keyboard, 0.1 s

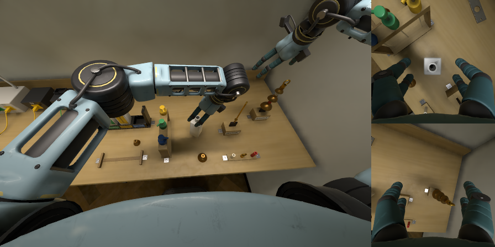R 339 286 445, 9 90 42, 93 -23 29, 112, tips 19 -66 131, 19 66 131, -19 66 131, -19 -66 131. L 56 426 315, -32 93 20, 52 0 85, 83, tips 19 50 131, 19 -50 131, -19 -50 131, -19 50 131. Base. Camera 602, 0 85 53, 100 0 0

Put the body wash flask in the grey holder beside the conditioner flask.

L> f7 x6 thumb 0 -5 -1 index 0 5 0 middle 0 4 0 ring 0 -5 0
